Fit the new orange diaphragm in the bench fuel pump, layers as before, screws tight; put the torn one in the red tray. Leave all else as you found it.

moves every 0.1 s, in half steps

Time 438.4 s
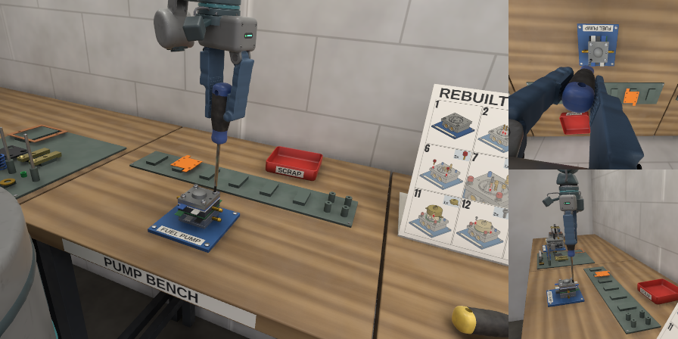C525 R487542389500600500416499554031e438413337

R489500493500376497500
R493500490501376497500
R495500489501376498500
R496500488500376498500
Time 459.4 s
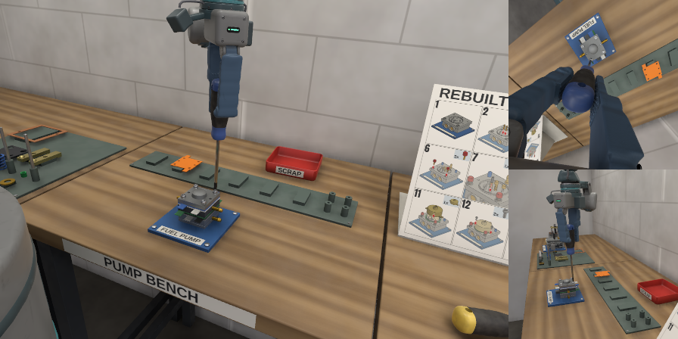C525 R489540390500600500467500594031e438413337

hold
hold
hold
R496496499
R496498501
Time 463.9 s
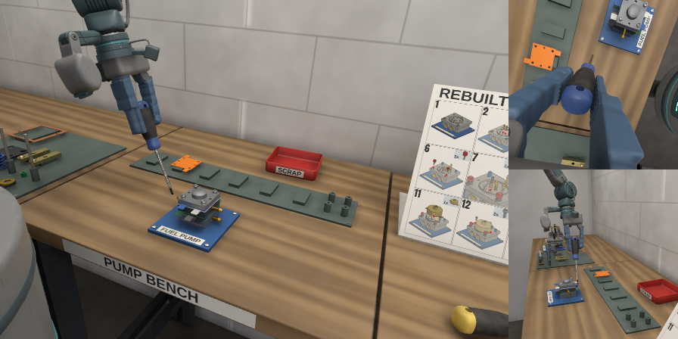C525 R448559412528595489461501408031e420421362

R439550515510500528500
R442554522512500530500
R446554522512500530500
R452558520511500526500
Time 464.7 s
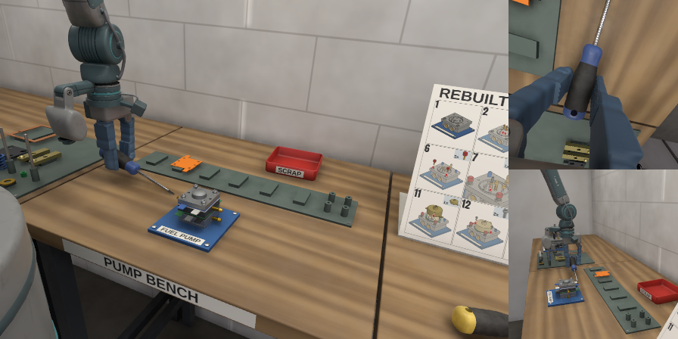C525 R428586419502600499461500408031e421433377

R487546505
R494528500502500504500
R497514499
hold
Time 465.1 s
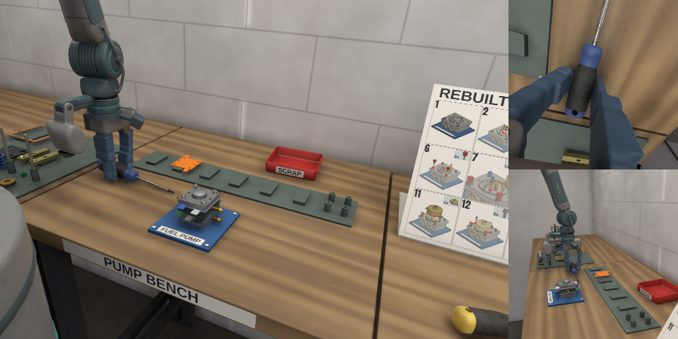C525 R426591420501600500460500408031e421438382

hold
hold
R500500496501500502515
hold
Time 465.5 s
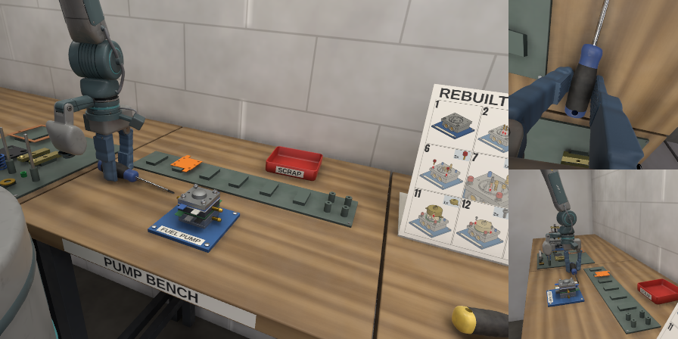C525 R426592419501600500461500408037e421438382

R500498496
R498492496
R498480496
R500464496
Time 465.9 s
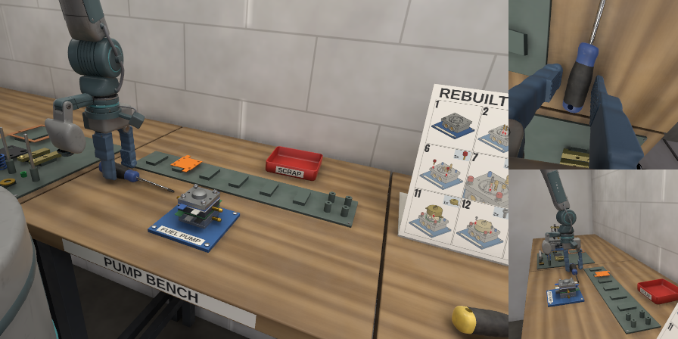C525 R426589419500600500461500408046e421437382

R507446495498506496500
R515434489494514492522
R538432477486534482500
R562438464477556471500
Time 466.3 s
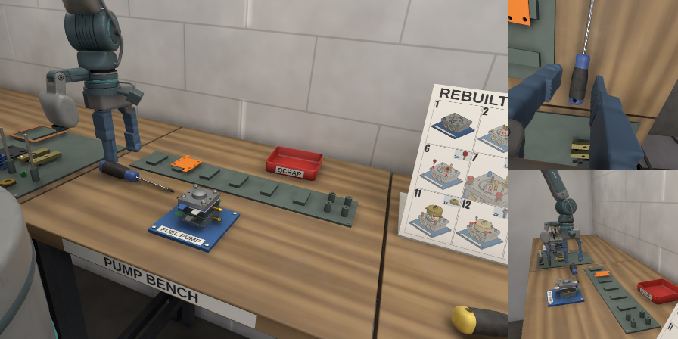C525 R431577416508599493446498416052e419430374

R583454451465576462500
R592470443454586460500
R594482440447588465500
R590488440443586472500
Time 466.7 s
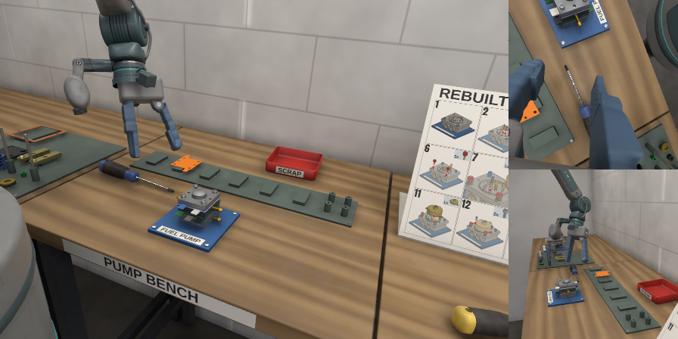C525 R450571406516588455408497462068e425435378

R582492440441586484500
R580492443441586492500
R580492446443580499500
R576494449450570506500
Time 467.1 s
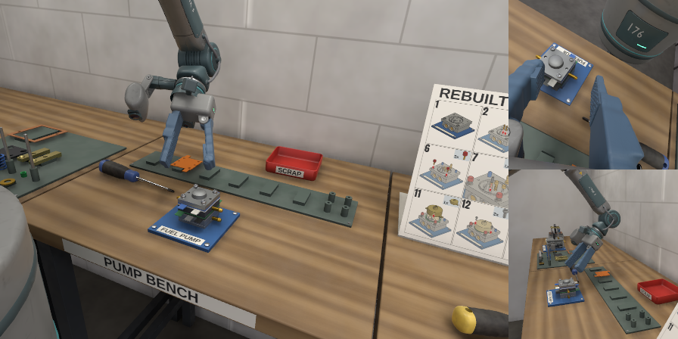C525 R466570395483562423402499520068e446454387

R564504455463552508500
R548510467477532505500
R526512482
R508510493
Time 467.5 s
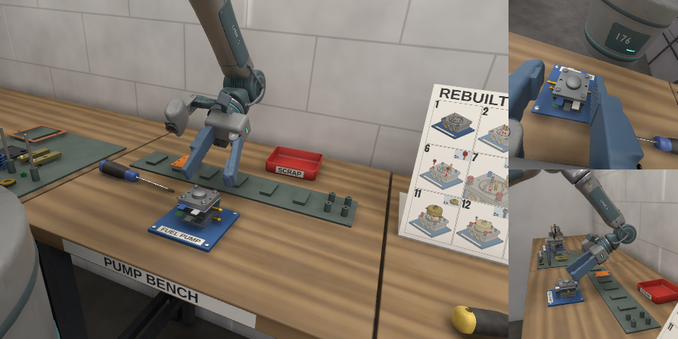C525 R475572389466550421408500540068e462467387

R497506499500500500500
hold
R499500498
hold
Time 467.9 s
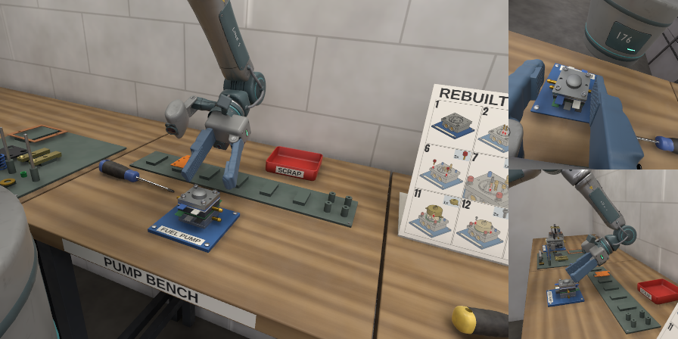C525 R475572389465550421408500540068e462469387

hold
hold
R497504497500500500494
R499514496
R499526498
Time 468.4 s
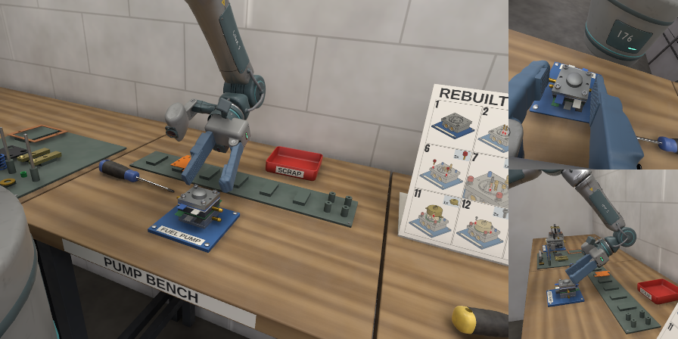C525 R475575389465550421408500540062e462470387

R499532498499498498500
R499532498
R499526498502498499496
R499518498502500499500
